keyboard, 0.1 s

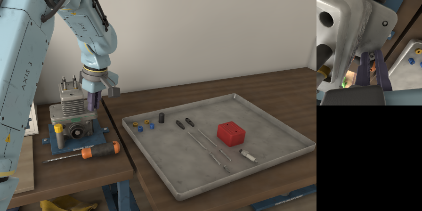R -174 403 726, -14 99 -2, 56 10 82, 9. Base. Camera 507, 1 48 88, 100 -3 0

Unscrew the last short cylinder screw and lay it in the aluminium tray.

> d1 i2 q12 x9
